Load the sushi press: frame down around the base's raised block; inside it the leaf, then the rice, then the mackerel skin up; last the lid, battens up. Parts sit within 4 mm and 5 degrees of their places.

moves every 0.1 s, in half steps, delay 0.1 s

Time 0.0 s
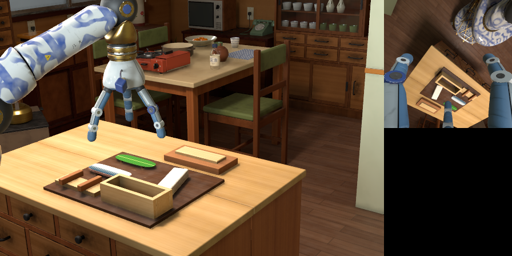C519 R460592531500600500410500545142t500418647i571541647m429541647e401570492

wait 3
Re496492495
hold
Re490480494
Re489476492
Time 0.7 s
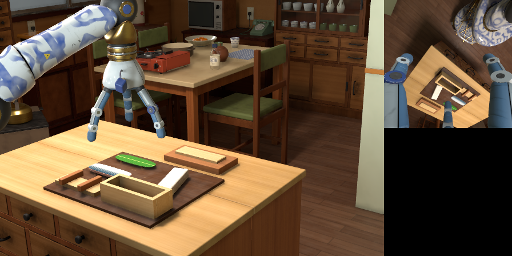C519 R460592531500600500411500545142t500418647i571541647m429541647e401568491

R500502500e489472490
R500502500e489474492
Re489472492
Re489468490
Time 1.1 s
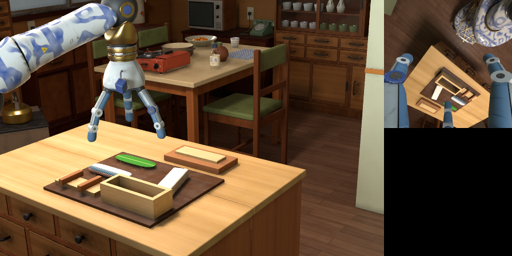C519 R460592531500600500410500545142t500418647i571541647m429541647e398562489

Re489464490
Re489462490
Re489460490
Re489458492
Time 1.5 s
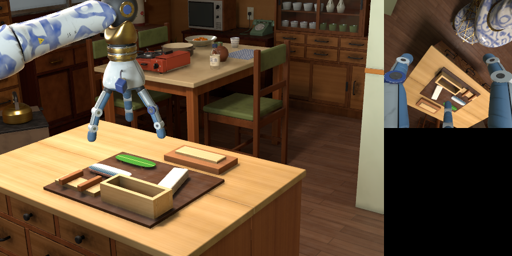C519 R460592531500600500410500545142t500418647i571541647m429541647e396554487

R500502500e489456492
Re490456494
Re492456493
Re493456494
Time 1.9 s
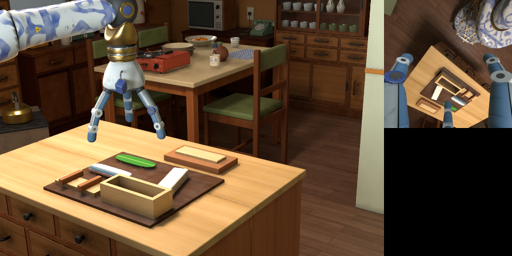C519 R460592531500600500410500544142t500418647i571541647m429541647e394545486

Re493456494
Re496456495
Re496456497
Re496458497
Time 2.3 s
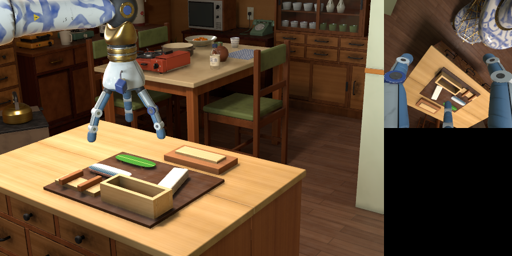C519 R460593531500600500410500545142t500418647i571541647m429541647e393535485

R499498498e496458497
Re499458498
Re500458500
Re501458502
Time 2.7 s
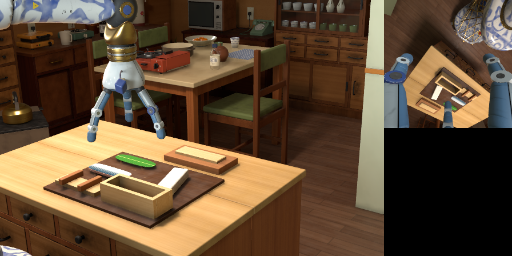C519 R460592531500600500410500545142t500418647i571541647m429541647e393526485

Re501458502
Re503458501
Re504458503
Re504458505
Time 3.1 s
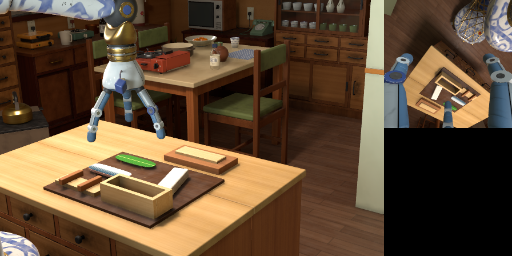C519 R460592531500600500410500545142t500418647i571541647m429541647e394517486

Re504458505
R498498501e504460505
Re504466505
Re504472505
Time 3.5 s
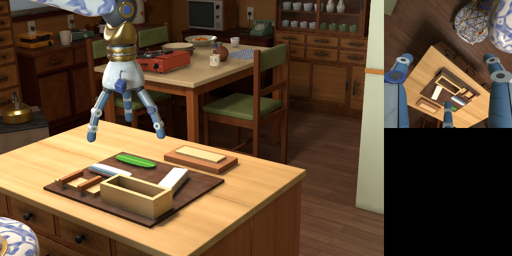C519 R460592531500600500410500545142t500418647i571541647m429541647e395509487

Re504476505
Re504480503
Re504482503
hold
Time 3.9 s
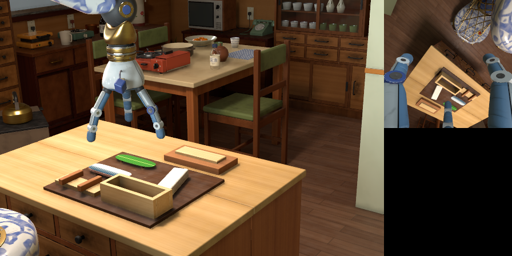C519 R460592531500600500410500545142t500418647i571541647m429541647e396504488

R500498500e503488501
Re503490501
hold
hold
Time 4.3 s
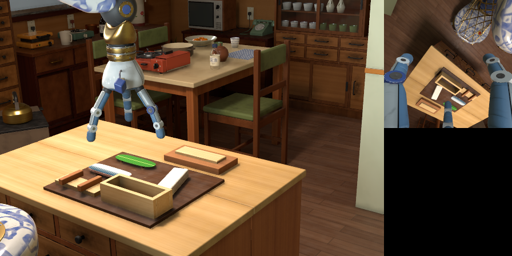C519 R460592531500600500410500545142t500418647i571541647m429541647e397502488

hold
hold
B505502498
B513505495
B522508492
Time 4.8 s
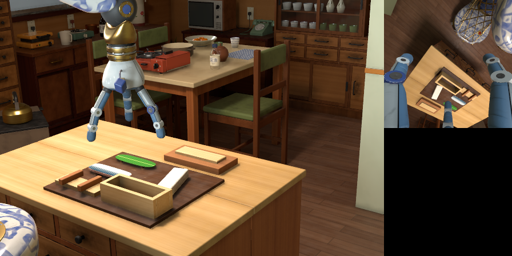C519 R461592532500600501411500545142t500418647i571541647m429541647e397503490

B530510489
B537512487
B541514485
B543515484
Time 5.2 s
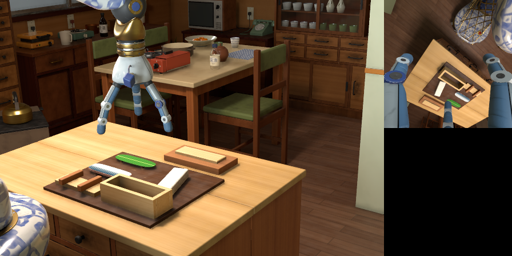C519 R466592545500600500412500548142t500418647i571541647m429541647e400503505

B543515484
B541514485
B536512487
B530510489
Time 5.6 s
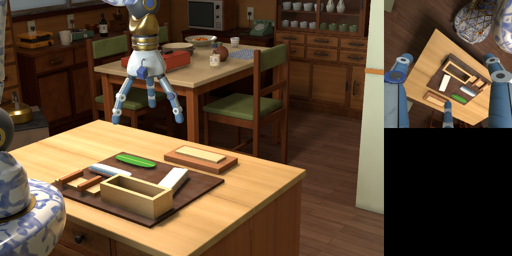C519 R472592560500600500415500552142t500418647i571541647m429541647e404503522

B522508492
B514505495
hold
hold
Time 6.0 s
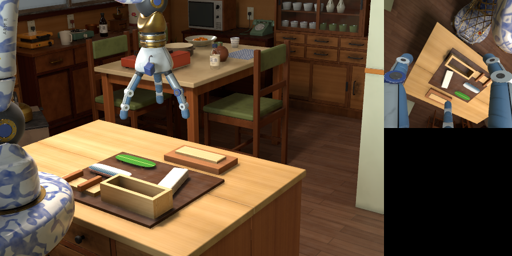C519 R474592565500600500416500554142t500418647i571541647m429541647e406503529

hold
hold
hold
hold
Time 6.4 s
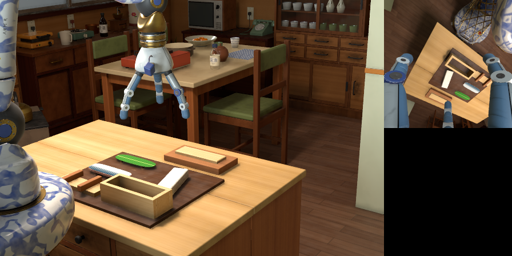C519 R474592565500600500416500554142t500418647i571541647m429541647e406503529

R495502504500504500500t500501500i499500500m501500500
R490504511500512500500t500507500i494497500m506497500
R489510514499522503500t500512500i490494500m510494500
R488518512499530503500t500508503i489493504m511493504
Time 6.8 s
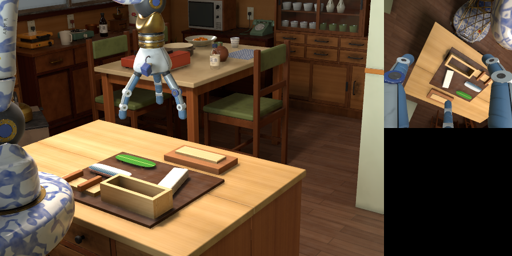C519 R473593566500600500421500561134t500425647i565538647m435538647e406503529

R490522511499536503500t500498499i501500499m499500499
R490520511499536503500t500499499i499499499m501499499
R492520511500536504500i501501498m499501498
R492522511500536504500t500504500i498499499m502499499
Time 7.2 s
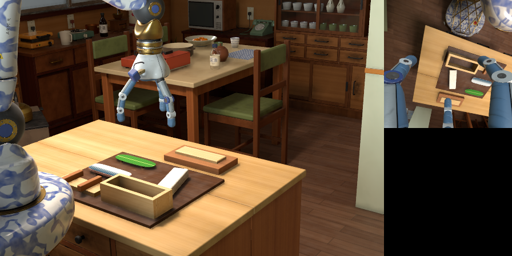C519 R470598569497600500440499580128t500427647i561535647m439535647e408503531

R492522511500538504500t500510502i488493502m512493502
R490522511500536504500t500524502i471483501m529483501
R490522511500536504500t500503500i496498500m504498500
R492522511499536503500t500493498i510506498m490506498
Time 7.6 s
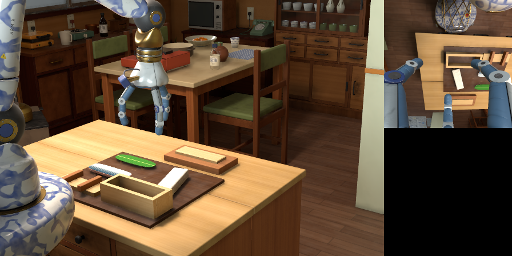C519 R468603571494600501464497593088t500443649i543525649m457525649e410504533

R492522511501536502500
R491522509502536504500
R491522509502536504500
R491522509502538504500
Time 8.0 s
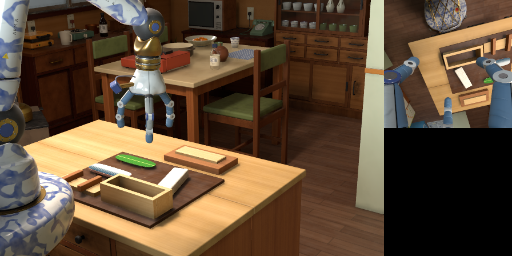C519 R466608574492600503490496599124t500430647i560535647m440535647e412504535

R492522511502538504500
R491522509502536504500
R491524509503536501500
R491522509503536501500
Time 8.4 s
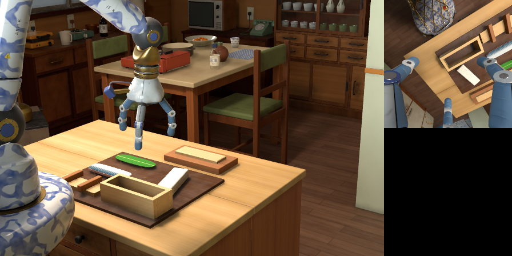C519 R465613576492599507518495598124t500430647i561535647m439535647e413505536

R491522509504536503500
R492522511504536503500
R492522511503536501500
R491522509503536501500
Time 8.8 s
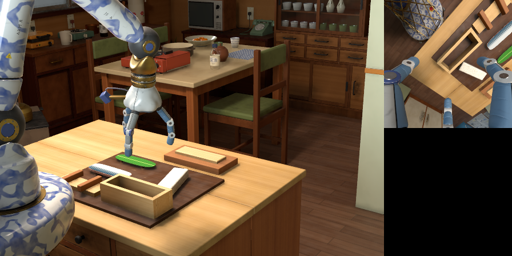C519 R463618578492599511544493590124t500430647i561535647m439535647e414505537

R490524507504536503500
R491522509504536503500
R491522509503536501500
R491522509503536501500
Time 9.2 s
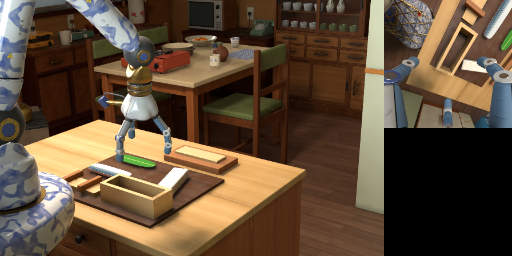C519 R461623580494599515567492574124t500430647i561535647m439535647e414506539

R491524509504536500500
R492522511504536500500
R491522509503536501500
R491522509503536501500
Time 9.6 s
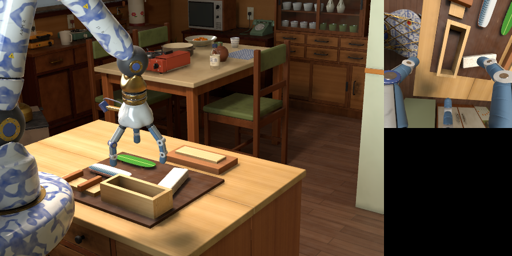C519 R459628582498598518584491553124t500430647i561535647m439535647e415506541

R491524509504536498500
R491522509504536498500
R491522509504536498500
R491522509504536498500
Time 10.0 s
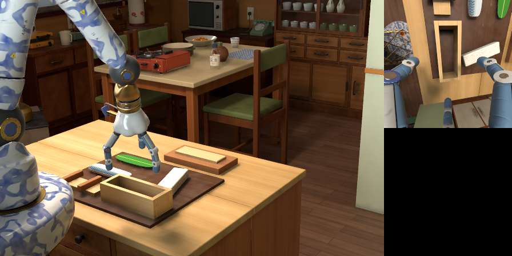C519 R457633584504598520595490529124t500430647i561535647m439535647e415507543

R491524509504536498500
R491524509504536498500
R491524509504536498500
R491522509504534498500
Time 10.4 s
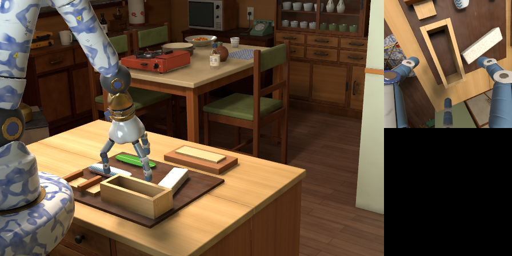C519 R456638586511597521599488501124t500430647i561535647m439535647e415508547

R489526510504526498500
R490532511502518499500
R492532511
R493528508
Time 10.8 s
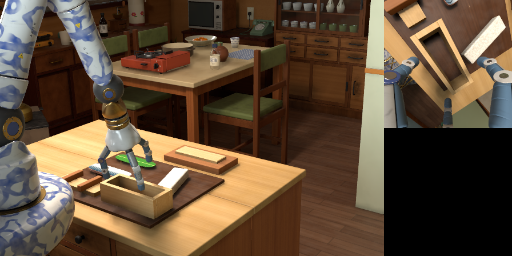C519 R454645589515597520598488487124t500430647i561535647m439535647e418511552

R496516502
hold
R500500500
hold
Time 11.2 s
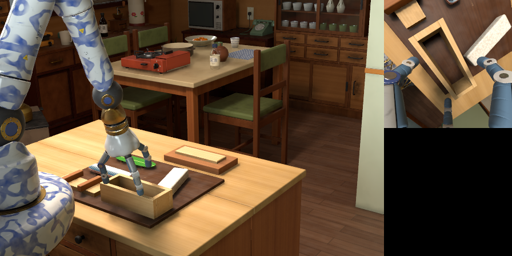C519 R453647589515597520598488487124t500430647i561535647m439535647e421512553

hold
hold
R497510504
R494522507
R496532506
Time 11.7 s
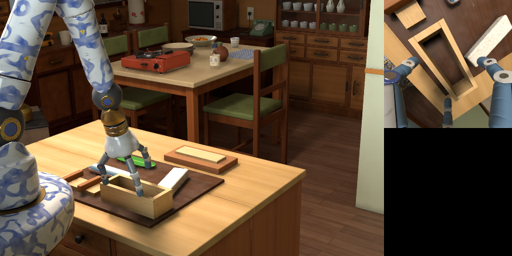C519 R453649590515597520598488487124t500430647i561535647m439535647e423513554

R497536504502500499500
R498536501
R500534500503500501500
R500528500
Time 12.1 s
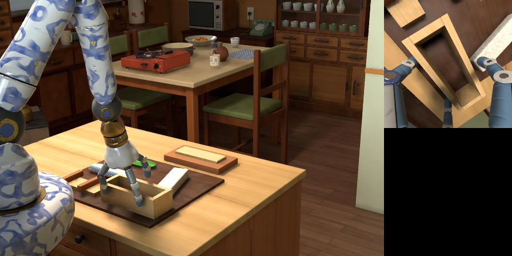C519 R452657590515597521598488487124t500430647i561535647m439535647e435519554

R500520500
hold
R500502500
hold
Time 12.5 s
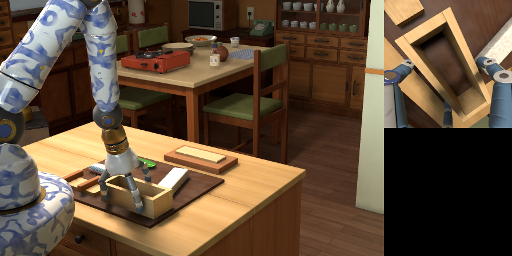C519 R452660590515597521598488487124t500430647i561535647m439535647e438521554

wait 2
Rt500509500i495497500m505497500
Rt500514500i490494500m510495500
Rt500513500i490494500m510494500
Rt500507500i490494500m510494500
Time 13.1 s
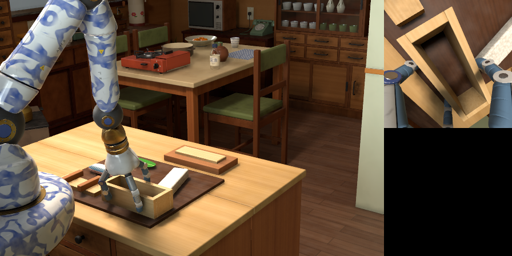C519 R452660590514597521598488487108t500440647i556532646m446531647e438521554

Ri501500500m505498500
Rt500504500m505498500
Rt500498500i497498500m502500500
Rt500498500i491495501m507497500
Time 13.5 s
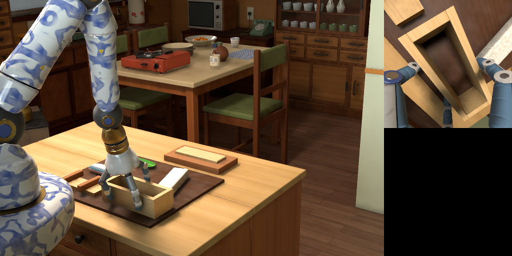C519 R452660590514597521598488487106t500442647i557533646m449528646e438521554

Rt500502501i486492501m511495500
hold
Rt500506500i485492501m512495500
hold
hold
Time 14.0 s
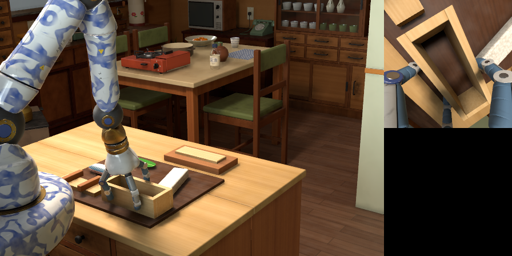C519 R452660590514597521598488487100t500442647i556531646m453523647e438521554

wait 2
R501486502
R503472507
R513458518
R524448537
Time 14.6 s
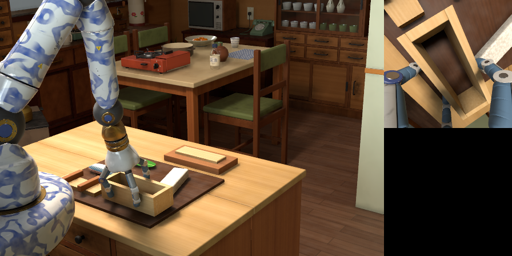C519 R453656591514597521598488487099t500443647i556531646m453522647e431517555

R535450565
R547460586
R554476594497500499500
R556488595
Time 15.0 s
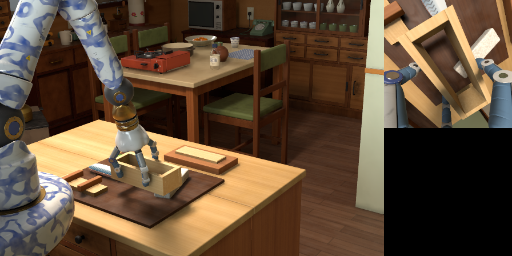C519 R461647606514597521599489487099t500443647i555531646m453522647e418519567

R557496597
R557500597
R557502597
R556504595
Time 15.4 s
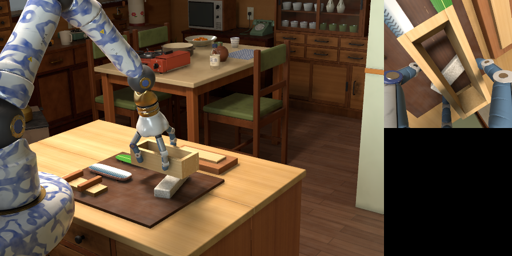C519 R473646627514597520599489487099t500443647i555531646m453522647e418530581

R555504598
R557506597502500499500
R558506599
R556508595502500499500
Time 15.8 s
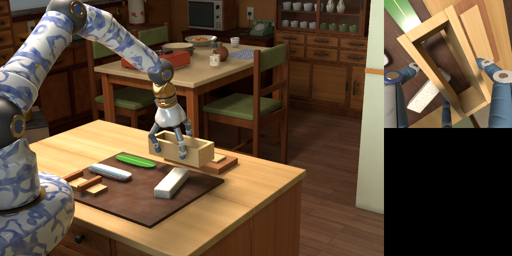C519 R485647647513597519599489488099t500443647i555531646m453522647e424547591

R551510584
R545512572
R533514551
R523514529
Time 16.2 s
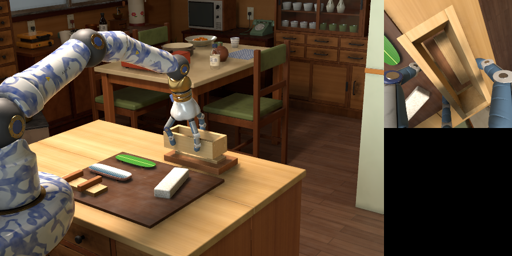C519 R494649665514597518599489488099t500443647i555531646m453522647e434569595

R513508514
hold
hold
hold
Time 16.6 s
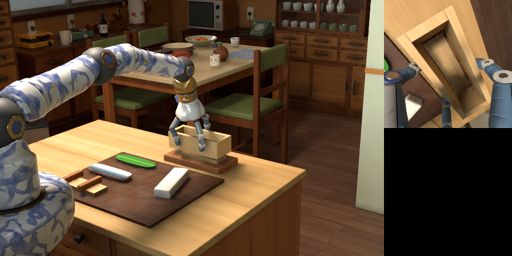C519 R496650667514597519599488488099t500443647i555531646m453522647e436573595

hold
hold
hold
R501510497498500501500
R500518496496498502500
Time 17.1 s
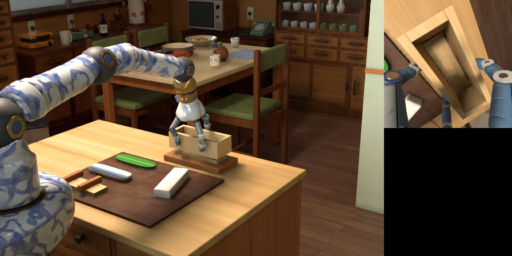C519 R496651667514597520599489487099t500443647i555531646m453522647e436574595

R500520496
R501518497
R500514500
R500512500
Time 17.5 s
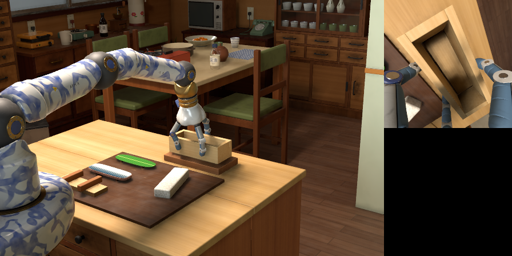C519 R496655667513597518599489488099t500443647i555531646m453522647e437577594

R500506500
R500502500
hold
hold
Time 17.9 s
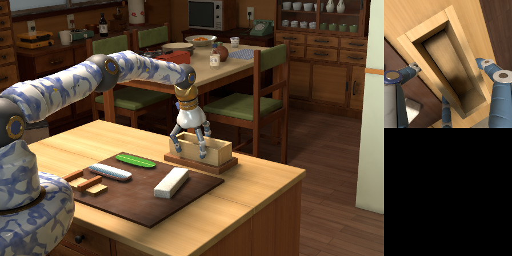C519 R496656667513597518599489488099t500443647i555531646m454522647e437578594

hold
R496500495
R492500488
R487500482
R485500478
